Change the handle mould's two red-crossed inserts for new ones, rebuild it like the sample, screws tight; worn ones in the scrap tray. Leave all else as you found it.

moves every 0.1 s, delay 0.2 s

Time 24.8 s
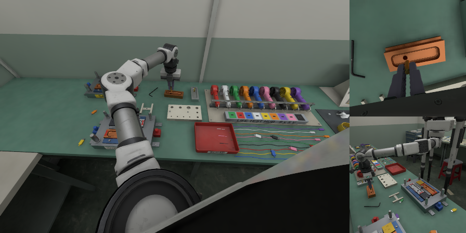C552 R493635410500600500599500483008e453567329 E478552

R498510501
R500510500
R500508500
R500507500
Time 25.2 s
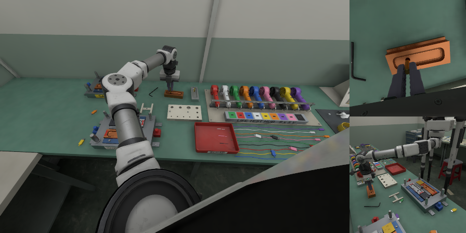C552 R492638410500600500598500482008e453569329 E478552

R500507500
hold
R500503500
hold
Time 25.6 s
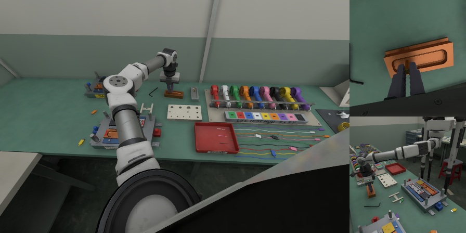C552 R492641410500600500598500482008e453570329 E478552

hold
R499506500
R499511500
R499514500
R499514500
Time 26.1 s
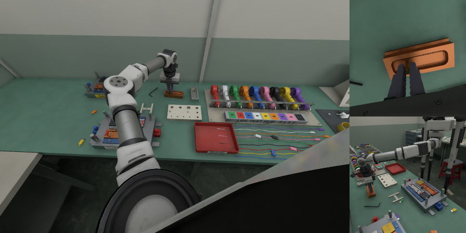C552 R492642410500600500598500482008e453571329 E478552

hold
hold
R499507500
R499503500500500500517
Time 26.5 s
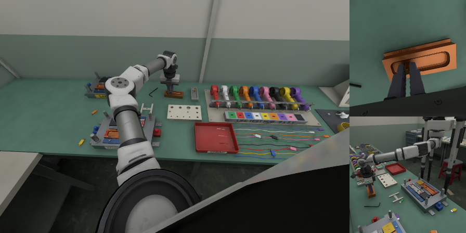C552 R492643411500600500598500482008e454572330 E478552

R499502500
hold
hold
hold
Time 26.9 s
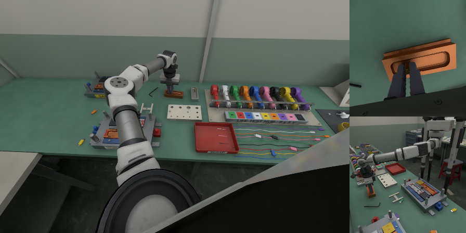C552 R492643410500600500598500482013e453571329 E478552

hold
R499502500
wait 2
R499491500
R498481500501501500500
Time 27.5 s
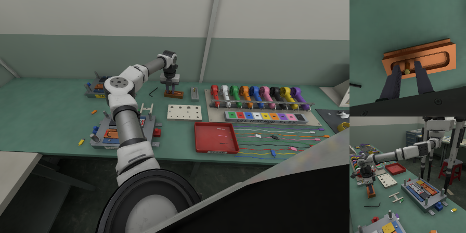C552 R492643410500600500598500482025e453571329 E478552

R488475501507505498500
R474481501514511496497
R454489501521516494500
R443495501525521491500
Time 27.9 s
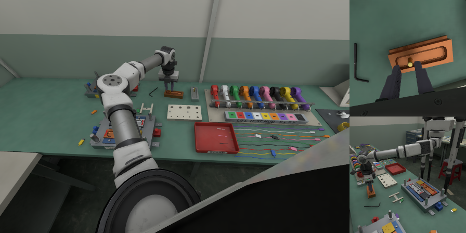C552 R485635410504599513596500472025e445567324 E478552

R436498499527522488500
R439499499526522486500
R453503500521518488500
R471509503515513491500
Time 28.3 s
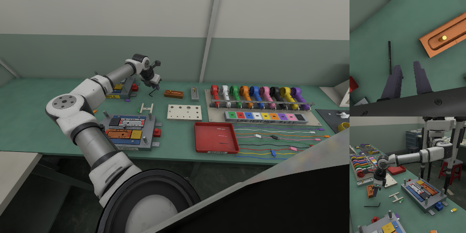C552 R461634410528586542583500445022e419575302 E478552

R491515507508507495500
R502519510
R506514508
hold
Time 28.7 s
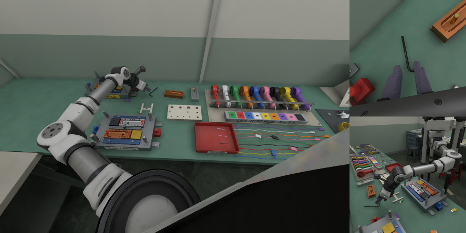C552 R457639413538580548578500438022e416587296 E478552

hold
hold
hold
R502506505
R505512510500499500500
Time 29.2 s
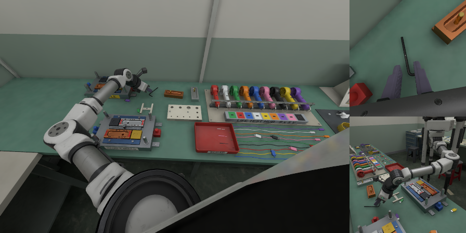C552 R457640413537580547578500438022e417588297 E478552

R506515511
R505513509
R504511507
R505510506
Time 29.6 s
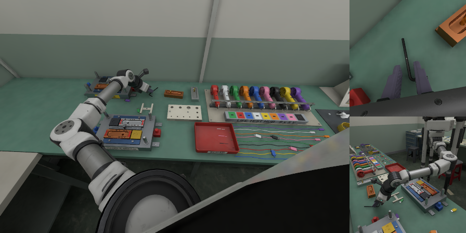C552 R459645417537580548579500439022e420590301 E478552

hold
R501502501
hold
R500502500500500499477
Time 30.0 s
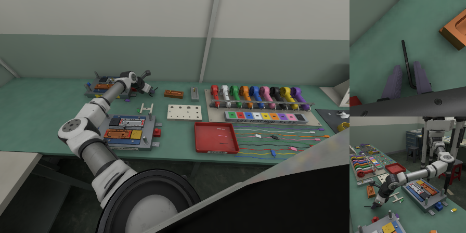C552 R461647419537580548579500439022e421591302 E478552

hold
hold
hold
R501502500499500500500
hold
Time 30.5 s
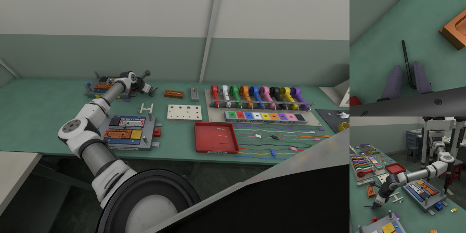C552 R460647419537579548579500439013e421592302 E478552

hold
hold
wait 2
R501494500
R501484500499501501500
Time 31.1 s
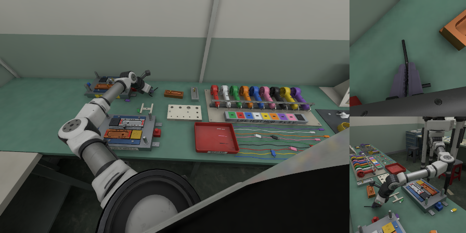C552 R460647419537580548579500439005e421591302 E478552

R500472500496503503500
R500465497492507506500
R504459489487513512500
R510458478482519518500
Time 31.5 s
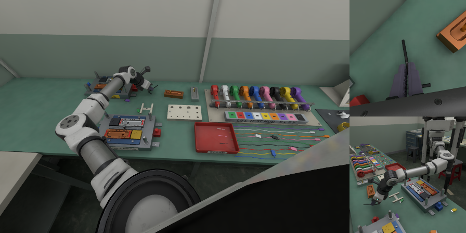C552 R461636418535585539575500434005e423584305 E478552

R521470463480523524500
R530487450479525528500
R534499443481526531500
R534500442483526533500
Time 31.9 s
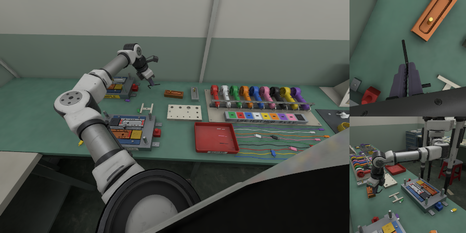C552 R468626405515598511554501416005e430567313 E478552

R533499443486526535500
R533497445488525536500
R533497447492525536500
R533496449496525536500e543478518
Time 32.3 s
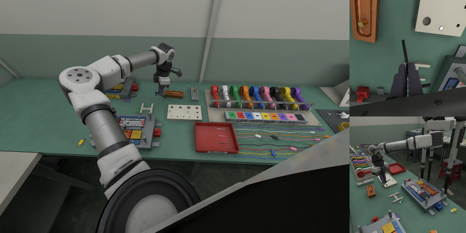C552 R481626382468595494521501402005e441553319 E478552

R531496454499524533500
R528497461501520529500
R519503475501515522500
R511509487501510514500
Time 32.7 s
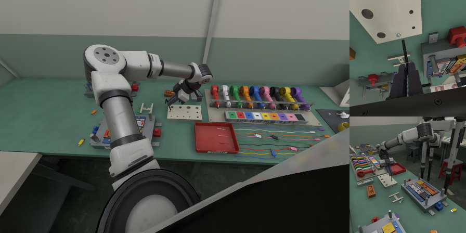C552 R493624364430571509488500401005e459545325 E478552

R503508495501505507500
R501504498
hold
hold
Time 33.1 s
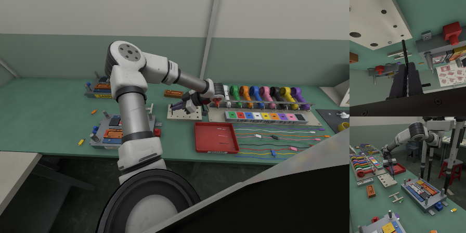C552 R495626361422560517478500402005e466546328 E478552

R497503501
R494505501
R494507501501499500500
R497508500
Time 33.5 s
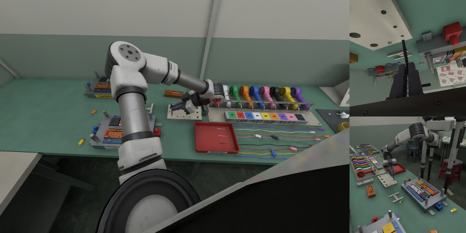C552 R494627361422560517479500402005e465547328 E478552

R500509500
R501509500
R500508500
R500510500
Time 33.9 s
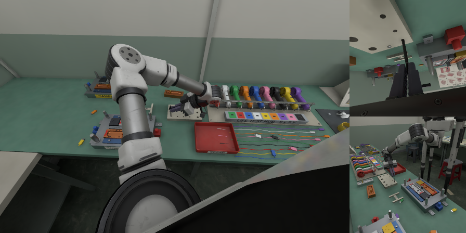C552 R494630361421559517479501402005e465548329 E478552

R500511500
hold
hold
hold
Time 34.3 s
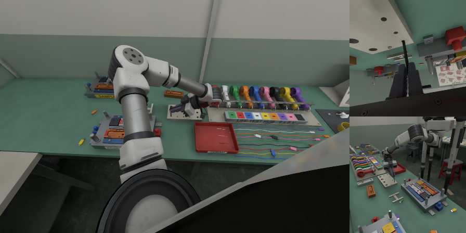C552 R494630361421558517479501402005e466549330 E478552

R498504500
R498499500
R498495501
R499491500499500499500
R500492500
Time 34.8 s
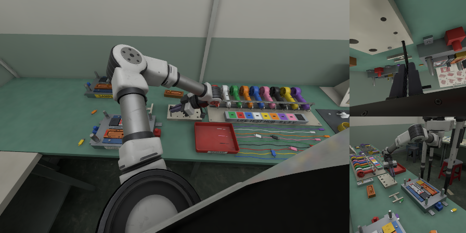C552 R494630361422560517479501402005e465548329 E478552

hold
hold
hold
hold
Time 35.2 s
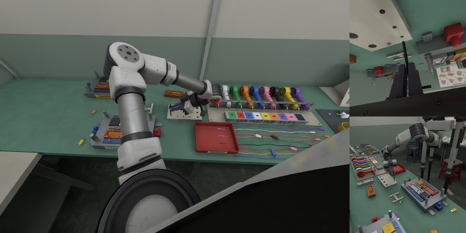C552 R494628361422561517479500402005e464547328 E478552

R501504500501501500500
R501508500
R501510500
R500509500
R500508500
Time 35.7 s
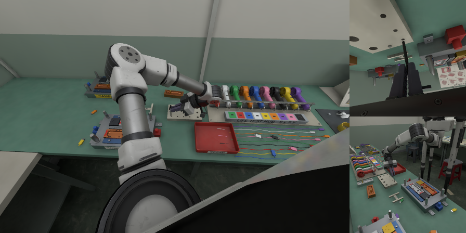C552 R494630361422560518478501402005e465548329 E478552

R500511500
hold
hold
hold
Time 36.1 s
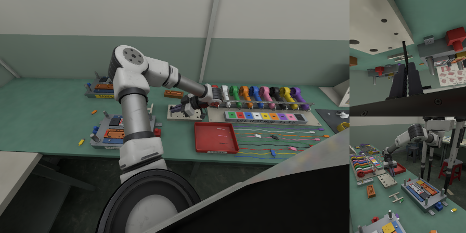C552 R494631361421559518478501402005e466549330 E478552

R498504501
R498501501
hold
R499502501
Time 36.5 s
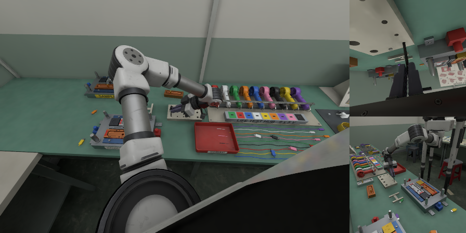C552 R494631361422560518478501402005e466549329 E478552

hold
hold
R499501500
R499500500
R499501500
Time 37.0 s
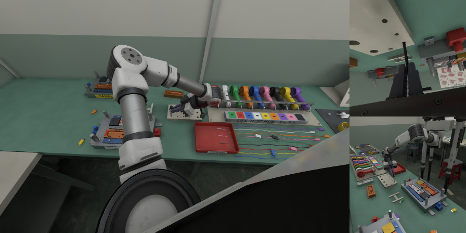C552 R494631361422560518479501402005e465549329 E478552

R499502500
hold
hold
R499501500
R499500499
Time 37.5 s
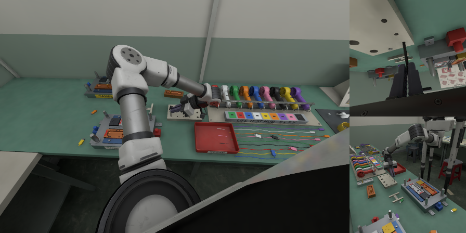C552 R494631361422560518478501402005e465549329 E478552

R499501499
R500502500
hold
hold
R500501500
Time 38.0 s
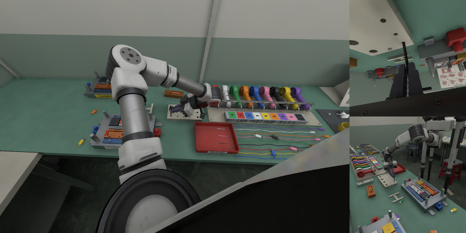C552 R494631361422560518478501402005e465549329 E478552

R500500500
R500501500
R501502500
hold
hold
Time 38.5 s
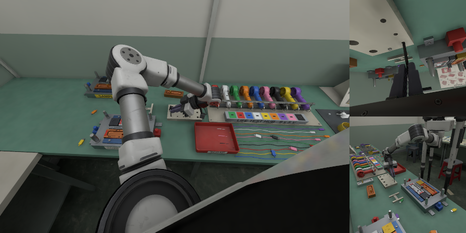C552 R494631361422560518478501402005e465549329 E478552

R500502500
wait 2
R500501500
R501500500
R501501500
R501502500
hold
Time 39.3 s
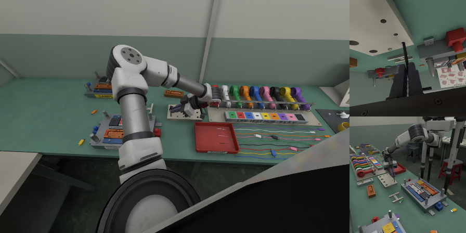C552 R494631361422560518478501402005e465549329 E478552

hold
R500501501
R500500501
R500501501
R500501501
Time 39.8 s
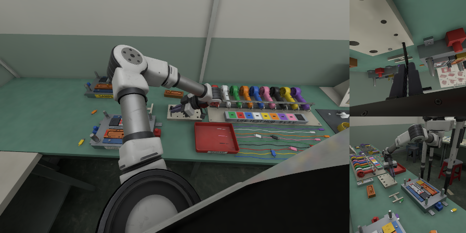C552 R494631361422560518478501402005e465549329 E478552

hold
hold
hold
R499500501
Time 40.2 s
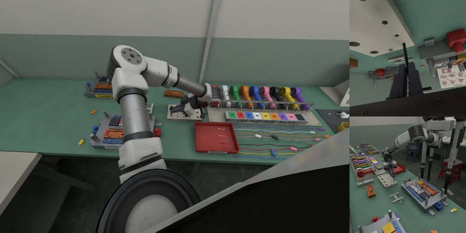C552 R494631361422561517479501402005e465549329 E478552

R499499501
R499500501
R500501501
R500502501
hold
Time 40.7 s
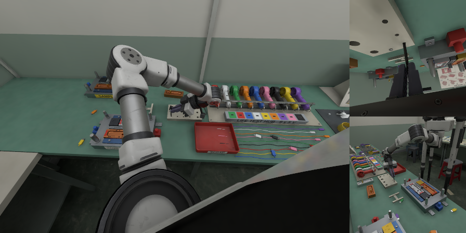C552 R494631361422561517479501402005e465549329 E478552

hold
hold
R500503500
R500505500
hold
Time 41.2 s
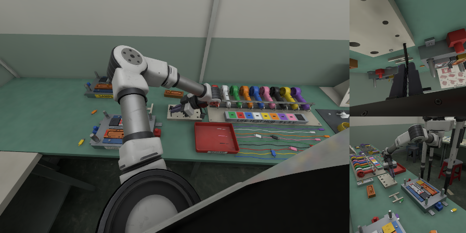C552 R494632361422560517479501402005e465549329 E478552

R500502500
hold
hold
hold
R500500500500500500539
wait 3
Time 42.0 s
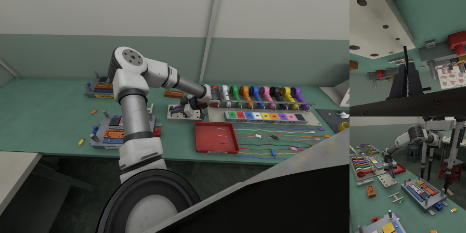C552 R494633361422560518478501402005e466550330 E478552

hold
hold
hold
hold
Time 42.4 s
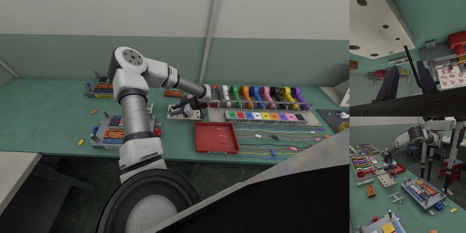C552 R494633361422560518478501402044e466550330 E478552

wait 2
R507495499
R513489497500498499500
R514483496500492494500
R509479494499484489486
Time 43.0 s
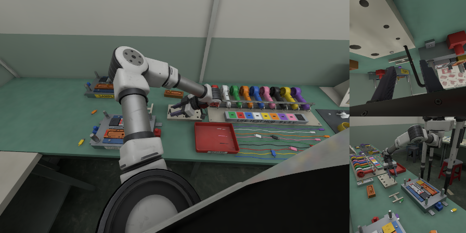C552 R497631361423561517479501402044e467549330 E478552

R505475494500475482500
R504473494501467477500
R501477494504463474500
R498483494507462474500
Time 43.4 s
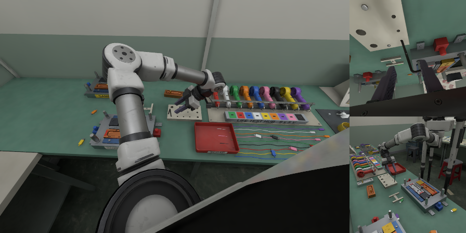C552 R500622358436577495511502401040e459546326 E478552

R493492495511462476500
R490497497514461477500
R488501498517462479500
R488502499520462482500
